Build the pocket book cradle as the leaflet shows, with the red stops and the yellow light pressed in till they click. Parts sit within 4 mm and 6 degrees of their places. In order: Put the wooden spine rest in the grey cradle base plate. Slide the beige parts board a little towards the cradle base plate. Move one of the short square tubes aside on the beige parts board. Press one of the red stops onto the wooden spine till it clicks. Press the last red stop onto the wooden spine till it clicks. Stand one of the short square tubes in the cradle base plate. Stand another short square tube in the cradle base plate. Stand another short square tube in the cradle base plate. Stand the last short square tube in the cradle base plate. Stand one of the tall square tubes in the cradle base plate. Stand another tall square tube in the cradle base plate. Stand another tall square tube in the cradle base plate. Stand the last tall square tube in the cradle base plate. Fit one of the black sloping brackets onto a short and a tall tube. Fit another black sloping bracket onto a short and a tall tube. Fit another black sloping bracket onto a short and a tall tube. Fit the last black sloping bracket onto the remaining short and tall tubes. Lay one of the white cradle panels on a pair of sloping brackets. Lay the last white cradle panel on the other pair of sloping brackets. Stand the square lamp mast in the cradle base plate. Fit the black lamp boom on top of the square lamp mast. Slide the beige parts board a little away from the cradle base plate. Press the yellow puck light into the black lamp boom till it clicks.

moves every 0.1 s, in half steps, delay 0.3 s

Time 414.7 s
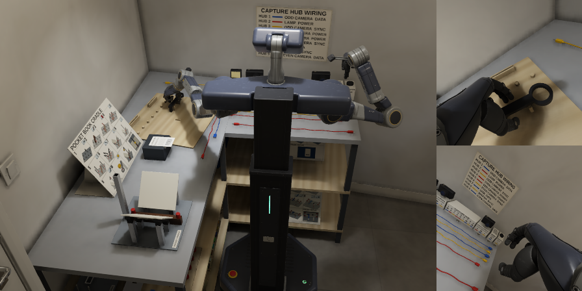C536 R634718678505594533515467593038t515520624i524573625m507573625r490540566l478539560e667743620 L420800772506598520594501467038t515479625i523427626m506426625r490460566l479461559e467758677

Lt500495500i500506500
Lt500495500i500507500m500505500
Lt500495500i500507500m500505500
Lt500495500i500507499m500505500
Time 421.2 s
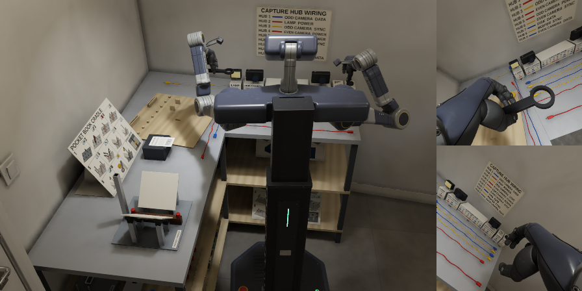C536 R632718671501594533502467594038t515520624i524573625m507573625r490540566l478539560e674743616 L480729721522597496491498400015t515469625i524440625m506439625r490457556l478458551e472744659

B490502575
B490502577
B490501577
B490501575
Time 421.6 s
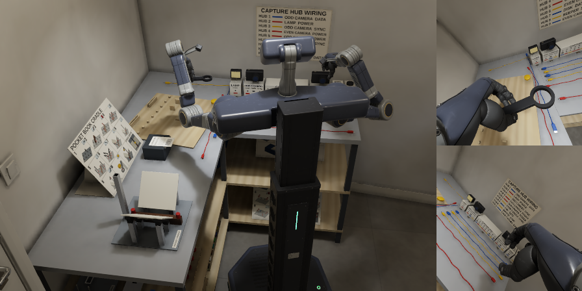C536 R610718680494594533483467593038t515520624i524573625m507573625r490540566l478539560e663743634 L452729699522597500512498401015t515469625i524440625m506439625r490457556l478458551e457744638

B490502572
B491502566
B492501559
B494501550
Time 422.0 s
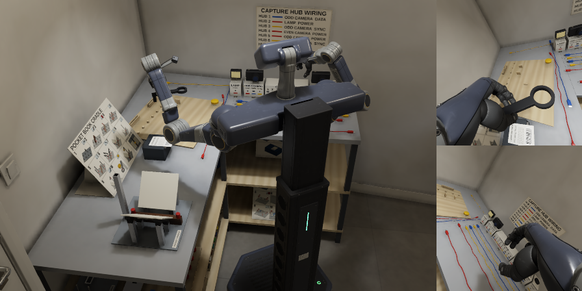C536 R586718685487594531465467587038t515520624i524573625m507573625r490540566l478539560e645743653 L427729671522597505532498405015t515469625i524440625m506439625r490457556l478458551e444744610

B495501539
B496501528
B498500516
B499500507
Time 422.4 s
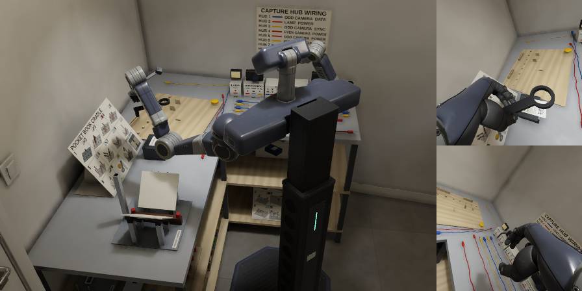C536 R562718685482594528448467579038t515520624i524573625m507573625r490540566l478539560e628743665 L409729641521597509550498413015t515469625i524440625m506439625r490457556l478458551e438744585

B499502509
Lt501485495m500506498 B498504520
B497506532
B496508543
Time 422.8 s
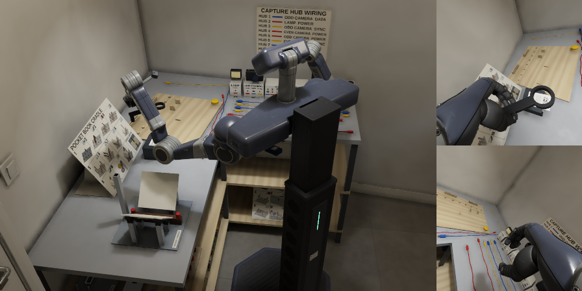C536 R557718685480594527445467576038t515520624i524573625m507573625r490540566l478539560e622743668 L406729633520597510553498416015t515469625i524440625m506439625r490457556l478458551e437744578

B495510553
B493511562
B492512568
B492512573
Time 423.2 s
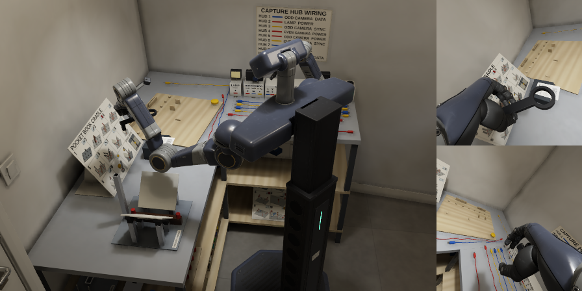C536 R542718682477594525437467570038t515520624i524573625m507573625r490540566l478539560e611743671 L398729614519598512562498422015t514469624i524440625m506438625r490457556l478458551e435744565

B492513576
B492514578
B492514577
B492513573
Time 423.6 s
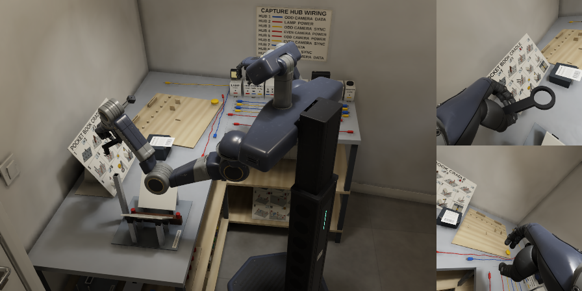C536 R515718670473594519424467555038t515520624i524573625m507573625r490540566l478539560e586743674 L388729574516597516577498437015t514469624i524440625m506438625r490457556l478458551e434744535

B493512568
Lt503485496i498510497 B493511562
B494509555
B495507545
